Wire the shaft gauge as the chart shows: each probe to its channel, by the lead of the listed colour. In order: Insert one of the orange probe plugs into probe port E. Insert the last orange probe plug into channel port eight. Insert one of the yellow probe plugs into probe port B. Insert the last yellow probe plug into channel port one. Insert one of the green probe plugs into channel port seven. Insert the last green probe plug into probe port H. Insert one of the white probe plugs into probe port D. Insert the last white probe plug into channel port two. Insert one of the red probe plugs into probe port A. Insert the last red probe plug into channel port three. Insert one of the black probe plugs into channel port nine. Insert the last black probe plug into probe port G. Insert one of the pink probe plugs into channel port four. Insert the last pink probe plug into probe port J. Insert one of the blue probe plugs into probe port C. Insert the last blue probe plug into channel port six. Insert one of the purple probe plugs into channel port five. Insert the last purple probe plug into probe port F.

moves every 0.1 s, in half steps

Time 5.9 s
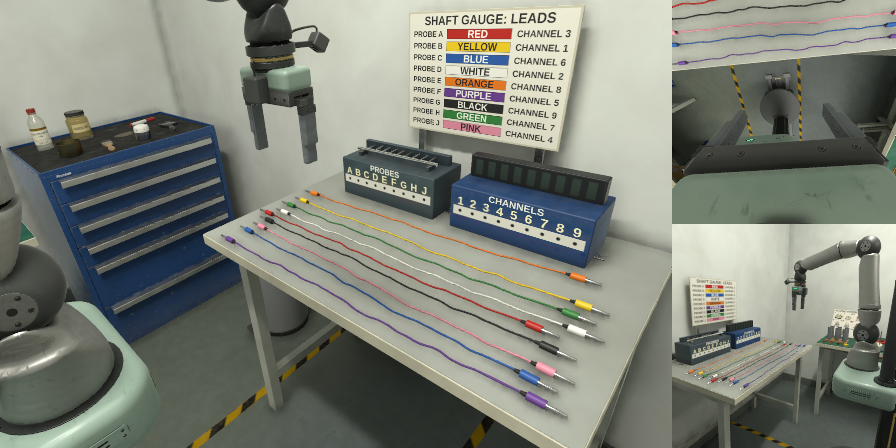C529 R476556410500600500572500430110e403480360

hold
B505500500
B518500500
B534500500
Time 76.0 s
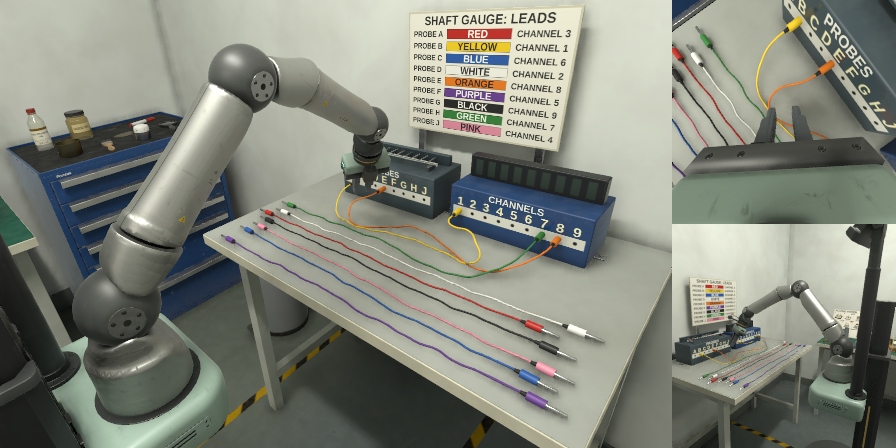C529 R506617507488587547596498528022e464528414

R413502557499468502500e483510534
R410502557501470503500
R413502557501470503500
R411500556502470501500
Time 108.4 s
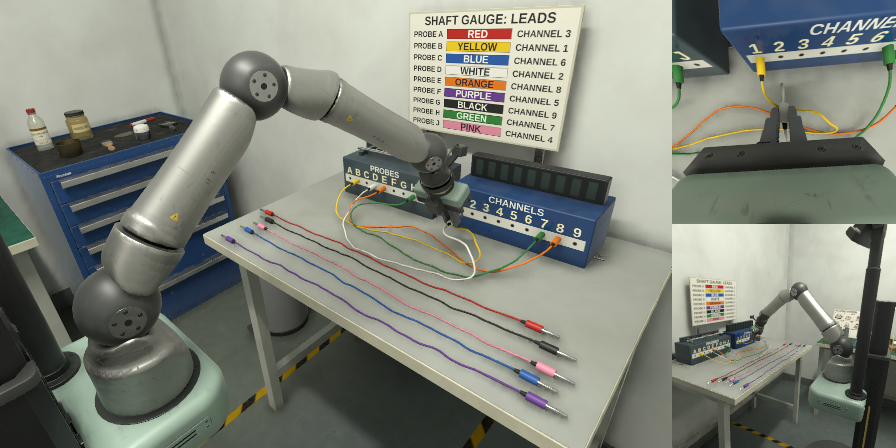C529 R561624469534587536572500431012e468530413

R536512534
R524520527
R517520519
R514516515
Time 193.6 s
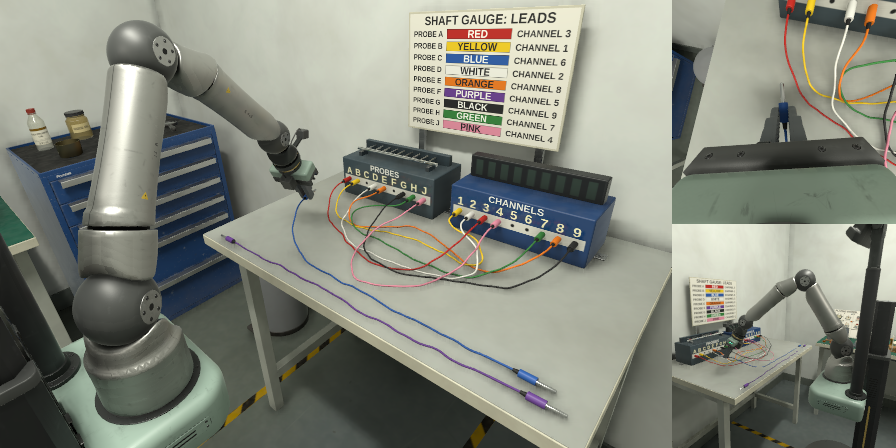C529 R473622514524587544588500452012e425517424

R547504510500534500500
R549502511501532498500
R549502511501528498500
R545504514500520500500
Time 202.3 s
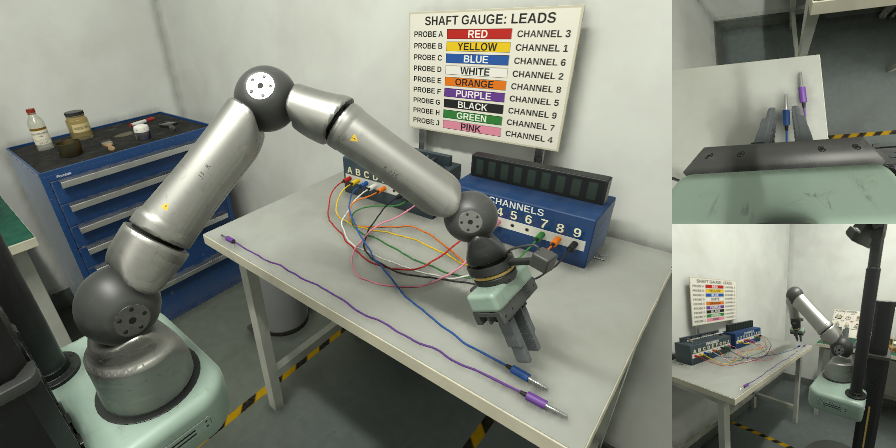C529 R566629368535587465429500429022e471536418

hold
hold
R496506503
R494514503500502500500
R493526505500506500500
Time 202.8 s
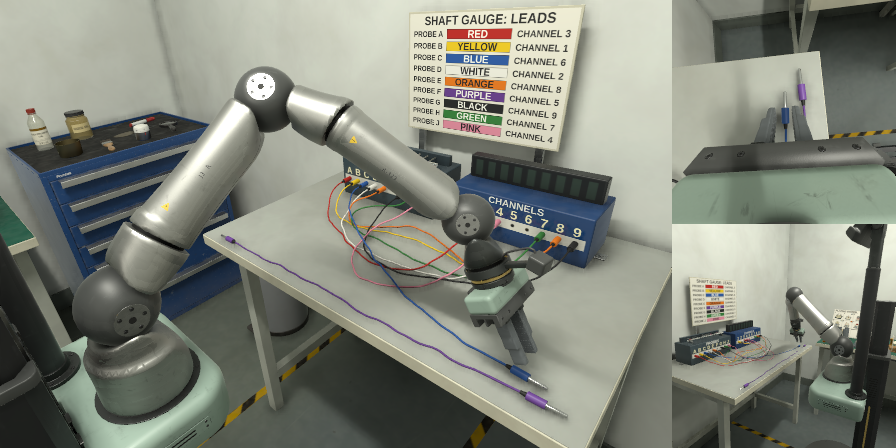C529 R565631368535587465429500430022e471536419

R493534505500508500500
R495538504500506500500
R499534502500504500500
R500526500
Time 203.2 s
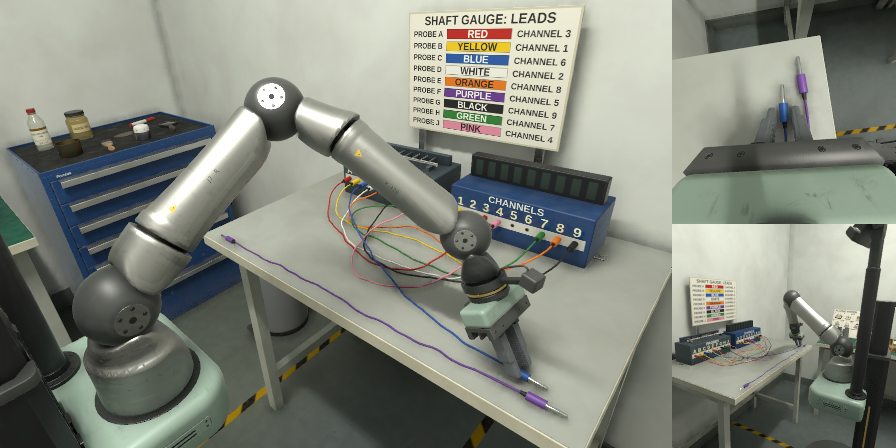C529 R564639369533587463426500433022e473541421

R500516500
hold
hold
R500500500500500500478
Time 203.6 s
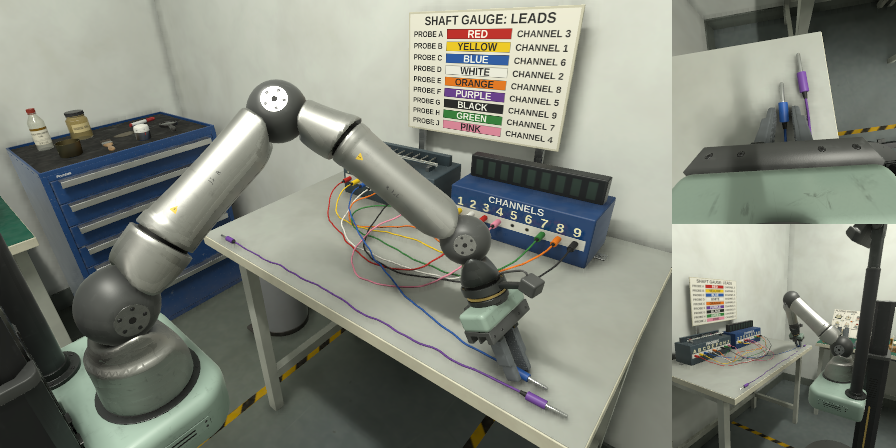C529 R564640369533587463426500433022e474542422

hold
hold
hold
R500498500
R500490500
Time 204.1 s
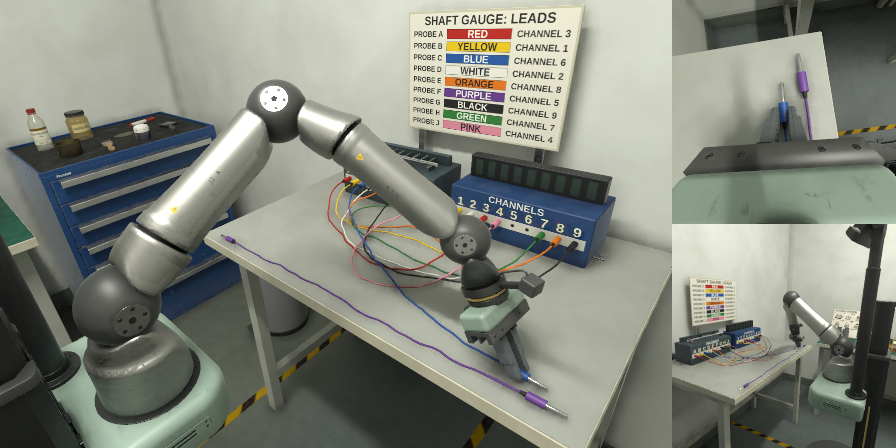C529 R564640369533587463426500433012e474542422

R500476500
R500456500501494498500
R500440504500486500500
R502438513500476500500
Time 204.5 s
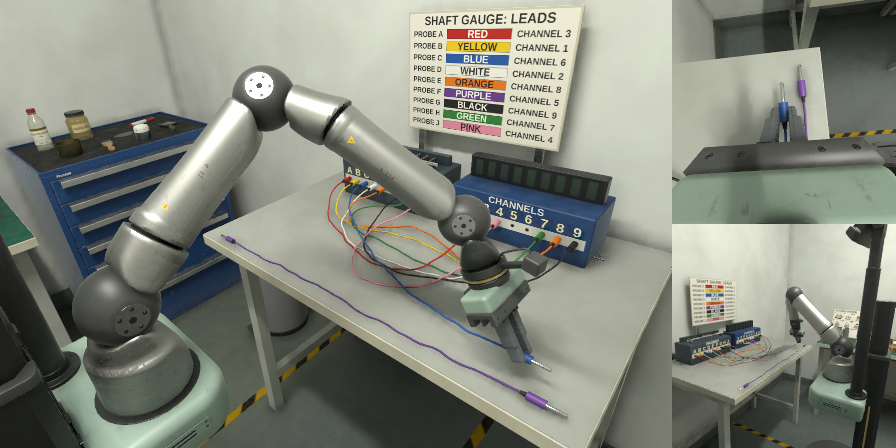C529 R564630370536587466431500428012e470536419

R504446521500468500500
R505456528500464500500
R508468539500462500500
R509480546500462500500
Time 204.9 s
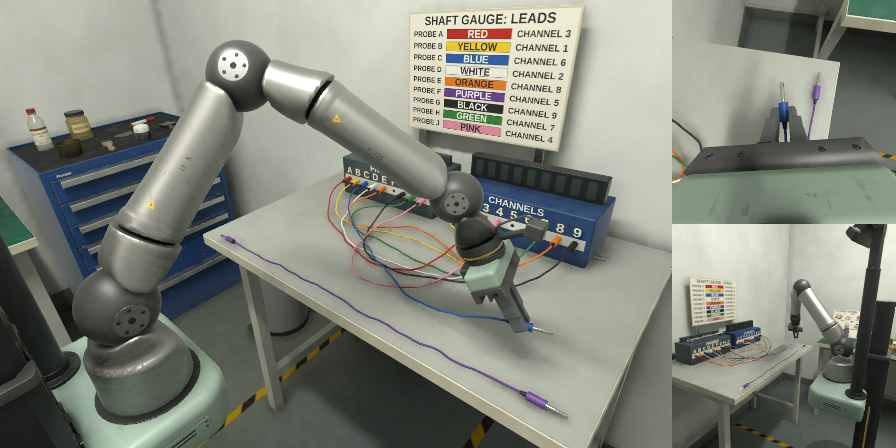C529 R565621377544587477453500412012e464526411

R509488549500464500500
R508496551500464500500
R509500553500462500500
R508502551500464500500
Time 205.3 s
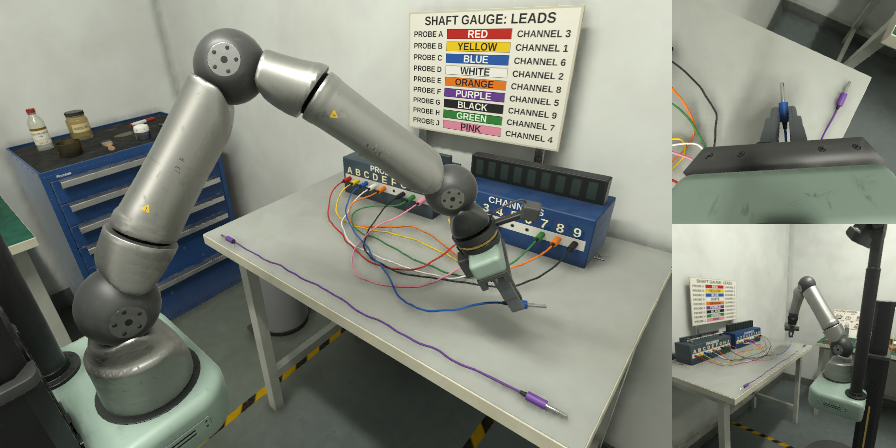C529 R567620388549587490480499402012e462521404

R508504551502464501500
R510504552503462499500
R510502552501462498500
R507502552500464500500
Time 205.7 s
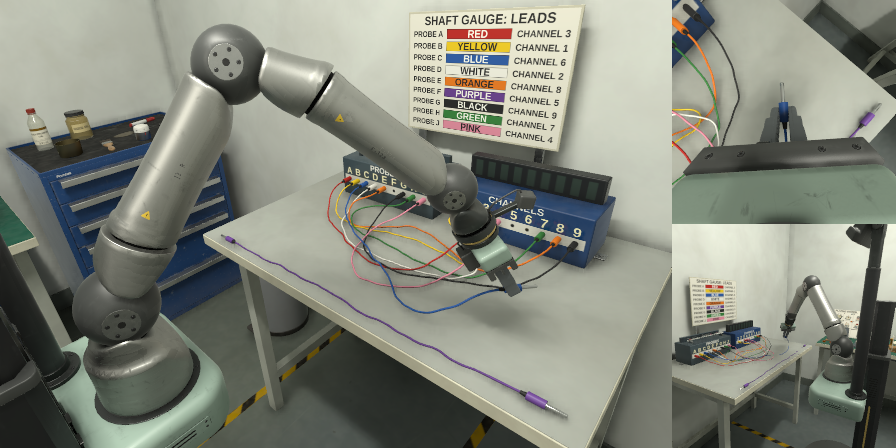C529 R569621398550587502505500400012e464520397

R508504551500464500500
R508504551500462500500
R510502552502462501500
R508502551502464501500
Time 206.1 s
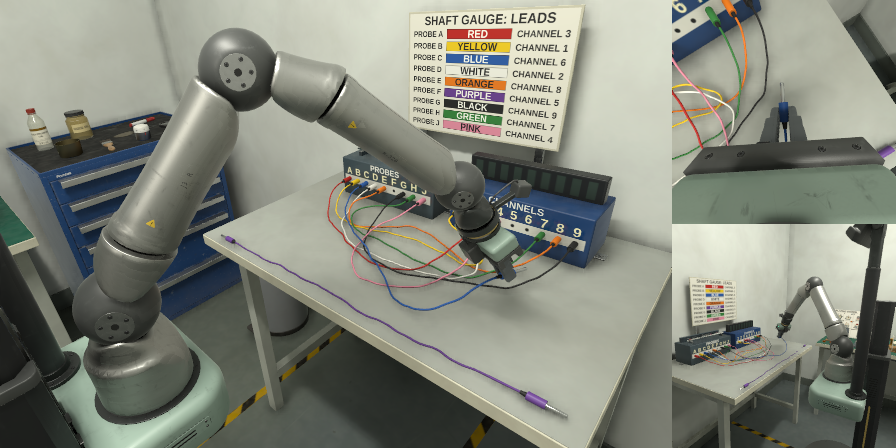C529 R571622411546587518536500407012e468521391

R508502551500464500500
R507504552500464500500e523516488
R510504552500464500500e525518489
R510504552501466498500e525520491
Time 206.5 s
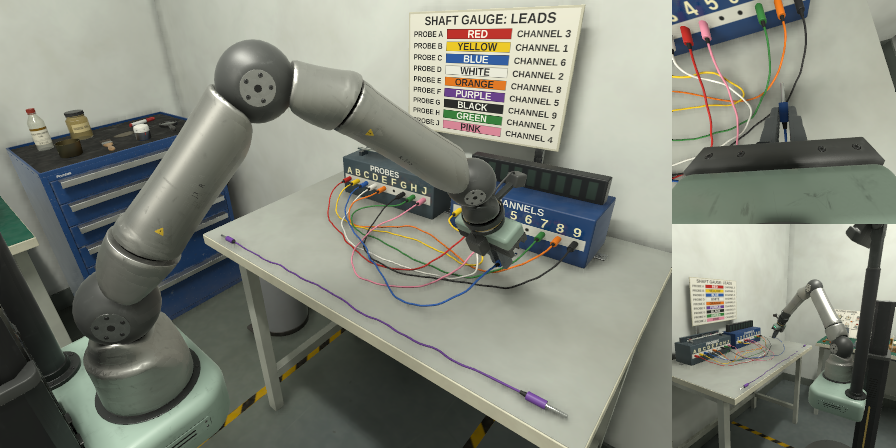C529 R573622423540587530560500420012e473524387

R507504552503470499500
R509504553502478501500
R512504548500486500500
R511504538
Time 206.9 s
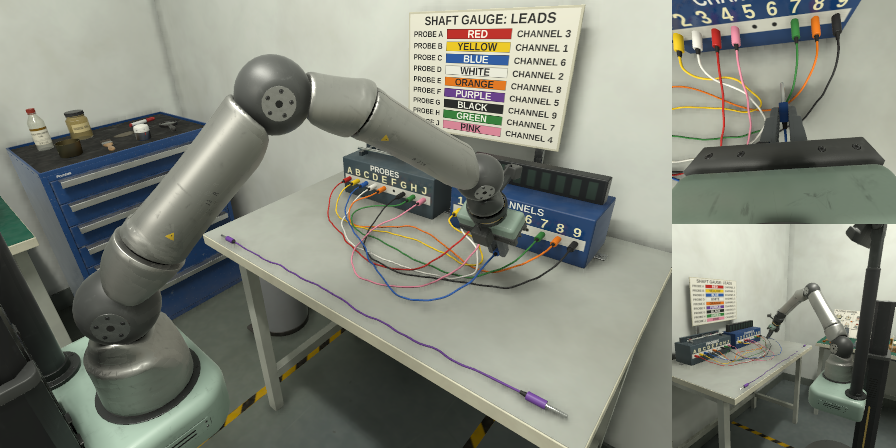C529 R575623434535587536571500430012e478529389

R509502521500498500500
R505500507
hold
hold
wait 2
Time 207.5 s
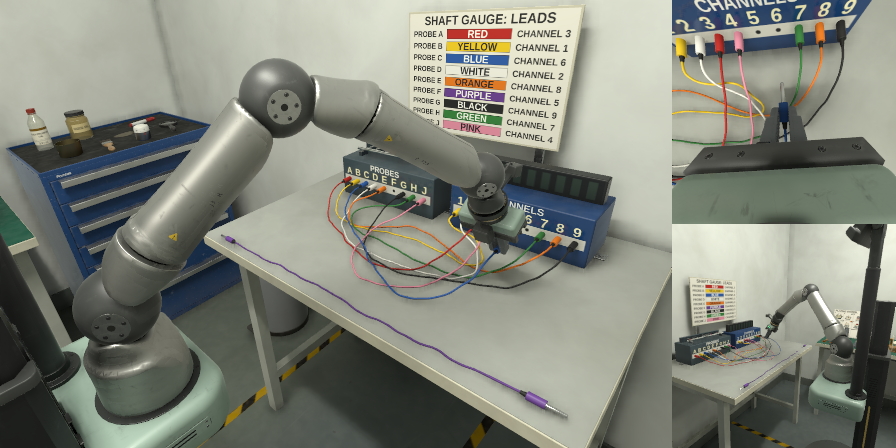C529 R576624435535587536572500430012e479531390

R508500507
R516500516
R527502529
R537500539
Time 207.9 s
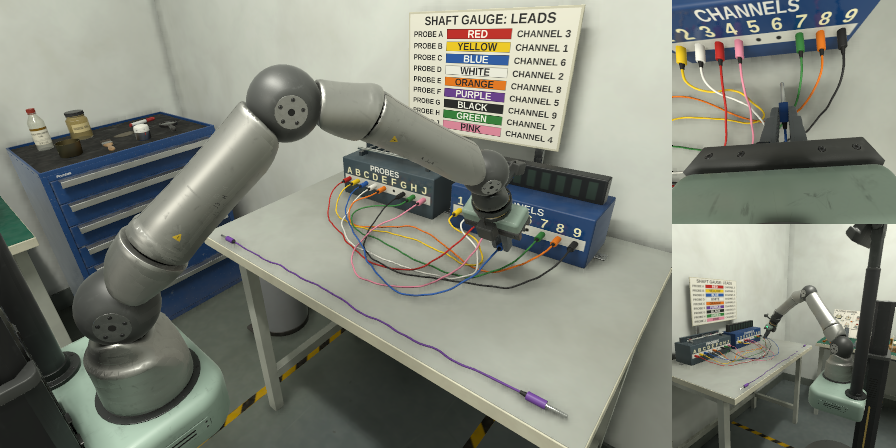C529 R579624438535587536572500430012e482534393

R544502543
R543506542
R533514535
R524520527
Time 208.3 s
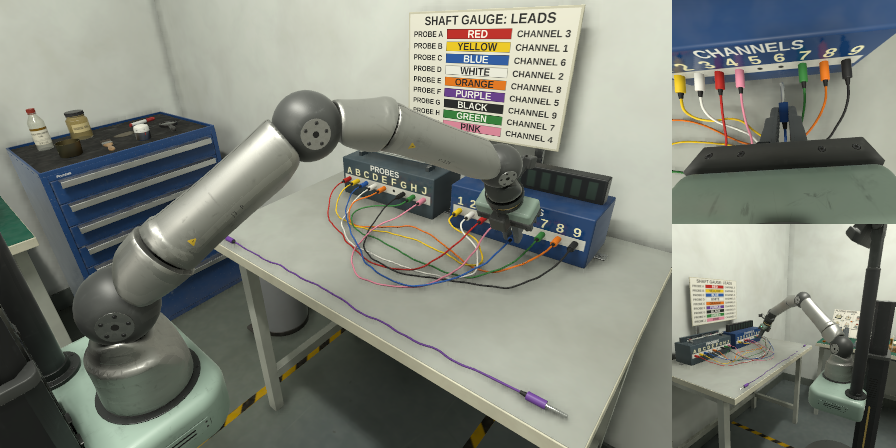C529 R588625448534587536572500430012e488544399

R518518517
R514516515
R516508516
R517504519
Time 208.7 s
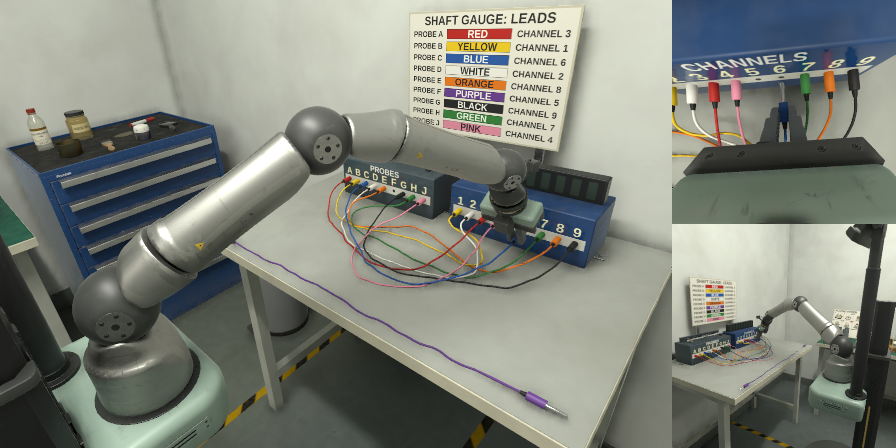C529 R592629452535587536572500430012e491550402

R517500519
R518500517
R518502517
R516500516
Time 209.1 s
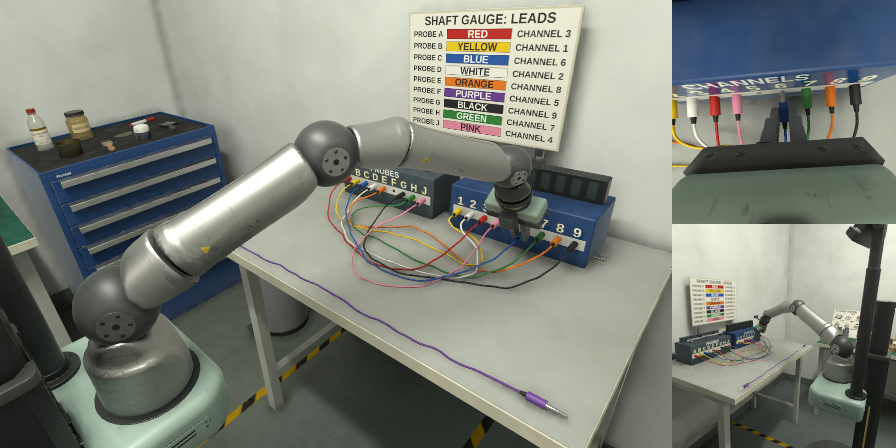C529 R596629455534587536572500430012e493556404

R516500516
R517500519501500498500
R519500520
R516502516
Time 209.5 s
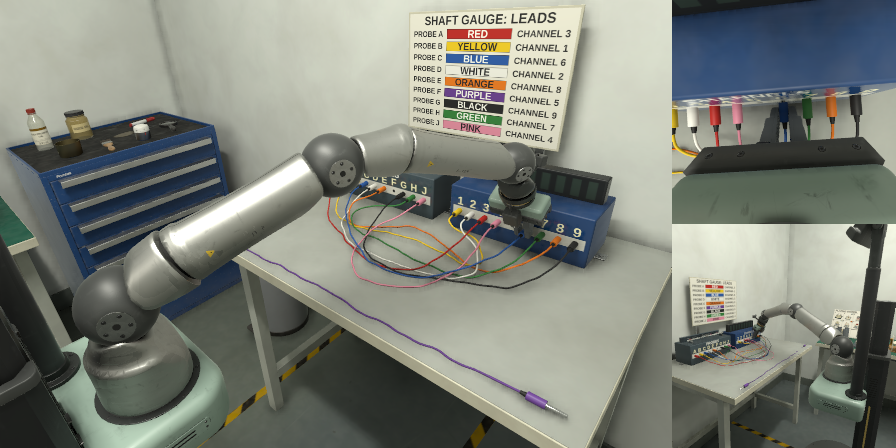C529 R598629458534587535572500431012e495561406

R511502513
R513502514
R510502510
R506502506
